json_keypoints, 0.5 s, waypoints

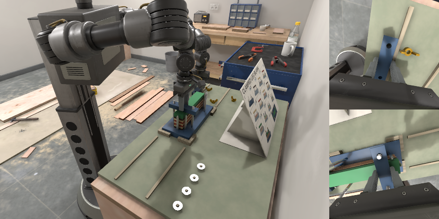R 476 -113 150, 0 0 -100, -42 -91 0, 34. L 556 291 40, 0 0 -100, 91 -41 0, 34. Base. Camera 498 -843 600, -12 83 -54, 99 13 -2
{"right": {"points": [476.1, -112.7, 269.7, 487.4, -88.2, 149.8, 464.9, -137.2, 149.7]}, "left": {"points": [555.9, 290.8, 159.7, 580.4, 279.8, 39.7, 531.5, 301.8, 39.7]}, "base": [0.0, 0.0, 0.000]}

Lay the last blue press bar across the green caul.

{"right": {"points": [475.9, -114.7, 291.7, 490.5, -83.3, 171.8, 461.4, -145.9, 171.7]}, "left": {"points": [555.8, 290.1, 181.1, 565.0, 286.1, 61.1, 546.8, 294.4, 61.1]}}
